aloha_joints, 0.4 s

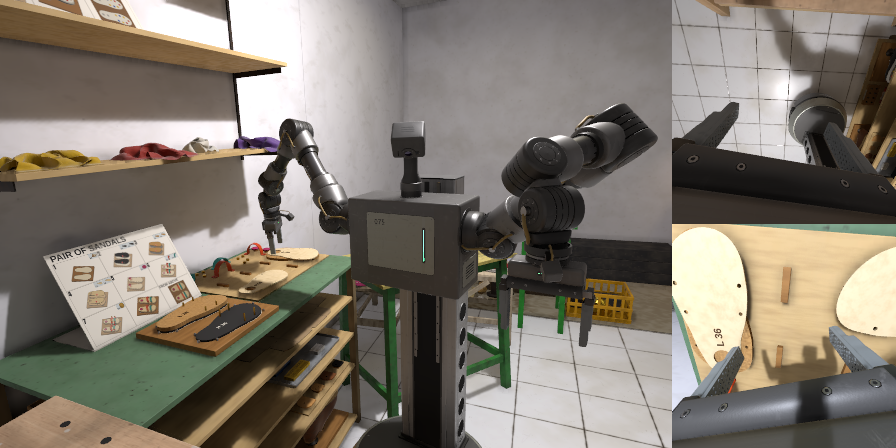R joints 16 147 -100 116 -18 24 134, -48 -676 103, -13 -4 -99, 87 48 -13, 110. L joints -25 137 29 105 -72 39 134, 457 437 221, 0 0 -100, 0 -100 0, 110. Torso joints 643. Base. Camera 1185 545 568, -79 -58 -22, -58 81 -5
[-0.439, 2.396, 0.504, 1.834, -1.251, 0.673, 2.340, 1.00, 0.274, 2.558, -1.748, 2.032, -0.320, 0.411, 2.341, 1.00, 0.643, 0.000, 0.000, 0.000]

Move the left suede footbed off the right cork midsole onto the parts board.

[-0.438, 2.395, 0.502, 1.833, -1.252, 0.672, 2.337, 1.00, 0.273, 2.562, -1.747, 2.034, -0.320, 0.412, 2.342, 1.00, 0.643, 0.000, 0.000, -0.141]
